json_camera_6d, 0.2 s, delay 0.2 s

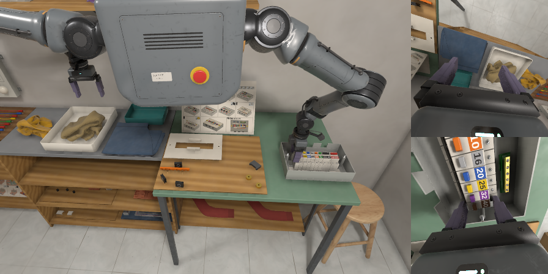R 434 87 1216, 2 77 64, -8 64 -76, 58. L -508 -191 1101, 3 77 64, -100 3 0, 94. Base. Camera 926, -3 -77 -64
{"right": {"position": [0.434, 0.087, 1.216], "rotation": [0.996, 0.036, -0.080, -0.084, 0.642, -0.762], "gripper": 0.058}, "left": {"position": [-0.508, -0.191, 1.101], "rotation": [0.023, 0.642, -0.766, -0.999, 0.034, -0.001], "gripper": 0.094}, "base": [0.000, 0.000, 0.000]}

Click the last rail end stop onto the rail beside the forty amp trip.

{"right": {"position": [0.434, 0.081, 1.211], "rotation": [0.996, 0.038, -0.079, -0.085, 0.641, -0.763], "gripper": 0.058}, "left": {"position": [-0.508, -0.191, 1.101], "rotation": [0.023, 0.642, -0.766, -0.999, 0.034, -0.001], "gripper": 0.094}, "base": [0.000, 0.000, 0.000]}
